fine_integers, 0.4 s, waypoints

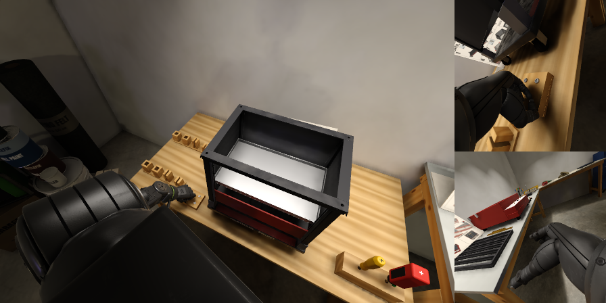R 360 -520 238, 90 5 -43, 5 -100 0, 81, tips 13 -10 103, 18 85 105, 3 89 105, -11 90 102, -24 87 86. L 306 475 19, 10 15 -98, -91 42 -3, 1, tips 14 -28 89, 16 -48 90, 6 -36 59, -8 -34 53, -18 -33 48. Base. Head 41 49. Camera 109 52 856, 50 43 -75, 66 -75 0
36030,-51961,23806,-26309,-725,-16661,8060,1263,-1040,10328,1768,8550,10539,333,8946,10519,-1071,9005,10195,-2360,8726,8610,30644,47459,1948,-15988,25059,1002,116,1439,-2818,8947,1553,-4762,9049,556,-3627,5939,-807,-3388,5303,-1753,-3330,4769,0,0,0,7194,8507

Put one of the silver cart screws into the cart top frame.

36000,-51933,23862,-26310,-728,-16664,8060,1316,-1061,10344,1721,8936,10436,322,9002,10565,-1023,8956,10257,-2373,8839,8586,30595,47429,2571,-15971,25054,926,0,1492,-3033,8890,1543,-4557,8983,556,-3628,5666,-806,-3437,5041,-1768,-3331,4619,-12,-16,-2,7165,8507
